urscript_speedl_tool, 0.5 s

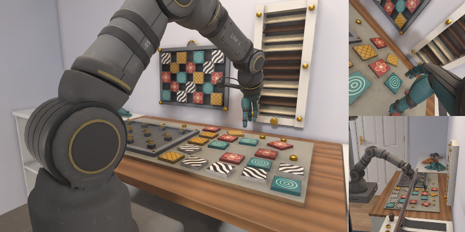R 236 171 712, 0 100 0, 51 0 86, 76, tips 13 -5 104, 18 84 105, 3 84 105. Base. Camera 270, 0 21 98, 100 1 0

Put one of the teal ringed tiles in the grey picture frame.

speedl(in_tool([0.006, 0.040, 0.037, 0.00, 0.00, 0.00]), a=5)
rq_move(15)
set_thumb([0.000, 0.000, 0.000])
set_index([0.000, 0.000, 0.000])
set_middle([0.000, 0.000, 0.000])
set_base([0.000, 0.000, 0.000])
